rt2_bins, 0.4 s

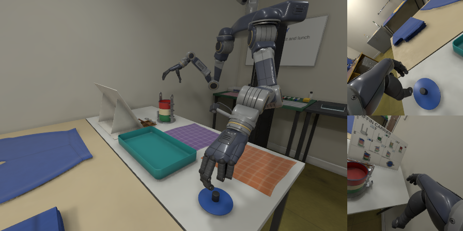R 453 -298 264, 17 0 -99, 99 0 17, 96, tips 15 -20 118, 21 113 119, 4 114 121, -13 115 117, -28 112 97. L 435 647 104, 3 6 -100, -84 -54 -6, 40, tips 15 -19 124, 24 -74 125, 6 -74 125, -10 -40 66, -21 -39 60. Base. Camera 586 982 399, -11 -94 -32, -99 12 0

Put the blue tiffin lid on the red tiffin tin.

0 128 128 128 128 128 128 0 128 128 128 128 128 128 128 128 128 128 128 128 128 128 128 118 116 110 119 133 128 148 128 128 128 128 128 128 128 128 128 128 128 128 128 128 128 128 128 128
